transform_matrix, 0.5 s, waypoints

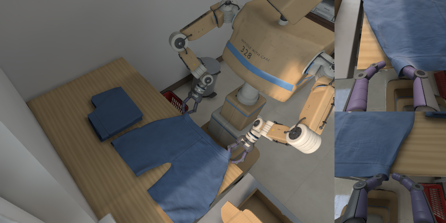R 334 -177 22, 63 7 -77, 3 -100 -7, 8, tips 0 -14 145, 0 11 145. L 343 202 21, 63 -2 -77, 0 -100 3, 19, tips 0 17 146, 0 -18 147. Base. Camera 988 383 1157, -40 -44 -80, -78 62 4
right matrix: 0.774 0.030 0.633 0.334 -0.020 -0.997 0.071 -0.177 0.633 -0.068 -0.771 0.022; gripper: 0.008; thumb: 0.000 -0.014 0.145; index: 0.000 0.011 0.145
left matrix: 0.774 0.002 0.633 0.343 0.023 -0.999 -0.025 0.202 0.633 0.034 -0.773 0.021; gripper: 0.019; thumb: 0.000 0.017 0.146; index: 0.000 -0.018 0.147
base: 0.000 0.000 0.000

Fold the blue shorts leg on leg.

right matrix: 0.808 0.034 0.588 0.304 -0.012 -0.997 0.073 -0.175 0.588 -0.066 -0.806 0.028; gripper: 0.017; thumb: 0.000 -0.017 0.147; index: 0.000 0.016 0.147
left matrix: 0.808 0.002 0.589 0.303 0.021 -0.999 -0.025 0.200 0.589 0.033 -0.808 0.027; gripper: 0.016; thumb: 0.000 0.016 0.146; index: 0.000 -0.017 0.147
